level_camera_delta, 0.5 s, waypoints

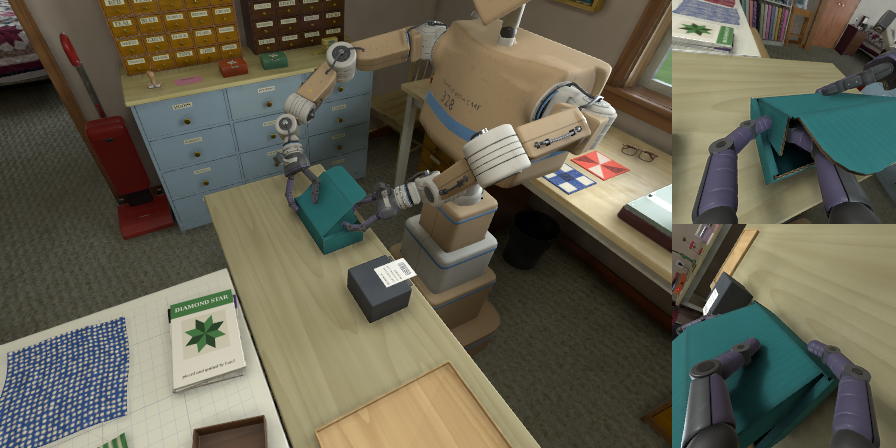R -87 705 805, 24 58 -78, -77 60 21, 56, tips 0 -37 146, 0 36 147. L 29 685 727, -90 44 0, -13 -28 95, 1, tips 0 -4 144, 0 -21 146. Base. Camera 781, 0 70 71, 100 0 0

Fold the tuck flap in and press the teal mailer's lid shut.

R500500500500500500499t500501500i500500500 L500500500500500500544t500535501i500489501 B500500500
